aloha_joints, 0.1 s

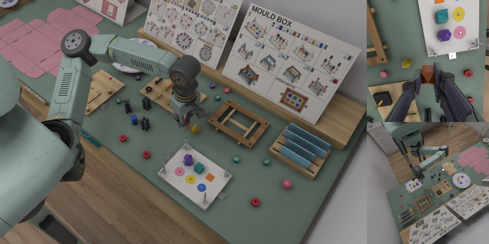R joints -40 104 75 119 70 96 19, 595 -149 139, 0 1 -100, -98 20 0, 20. Torso joints 618. Base. Camera 113 -516 987, 46 36 -81, 61 -79 0
[-0.704, 1.823, 1.301, 2.086, 1.223, 1.678, 0.338, 0.17, 0.618, 0.000, 0.000, 0.000]

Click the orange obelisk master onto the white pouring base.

[-0.580, 1.858, 1.326, 2.069, 1.202, 1.642, 0.181, 0.01, 0.618, 0.000, 0.000, 0.000]
